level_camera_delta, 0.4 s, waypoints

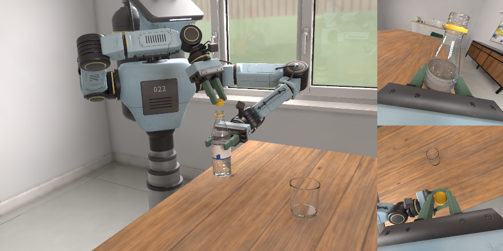R 77 233 1084, 37 86 -35, -70 0 -72, 31. L 68 375 1071, -59 14 -80, -80 1 59, 56. Camera 1295, -2 28 96, 100 6 0

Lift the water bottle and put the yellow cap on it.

R504509499501500501494 L500499500500500500495
